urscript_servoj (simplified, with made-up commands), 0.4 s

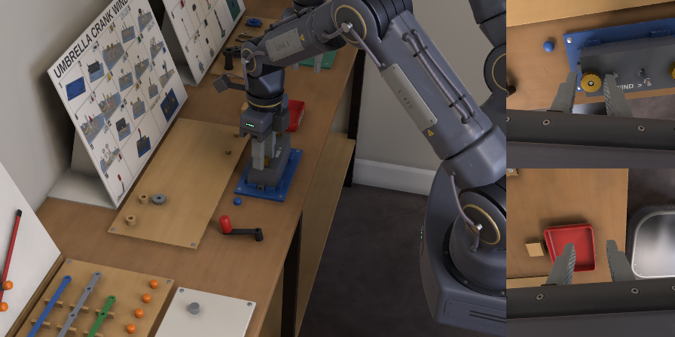R joints 19 32 6 89 -27 57 -91, 493 -353 110, 0 0 -100, -100 -3 0, 38. L joints -35 59 -9 78 -12 54 27, 499 -49 69, 0 0 -100, -19 -98 0, 32. Torso joints 464. Base. Camera 147 1218 1010, 23 -77 -59, -96 -29 1
right: servoj([0.3286, 0.5646, 0.0960, 1.5577, -0.4759, 0.9873, -1.5923])
right: rq_move(168)
left: servoj([-0.6068, 1.0295, -0.1552, 1.3683, -0.2111, 0.9345, 0.4674])
left: rq_move(180)
set_torso([0.464])
set_base([0.000, 0.000, 0.0000])

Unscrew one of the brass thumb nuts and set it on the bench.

left: servoj([-0.4778, 1.0257, 0.0600, 1.3683, -0.4367, 0.9738, -0.3324])
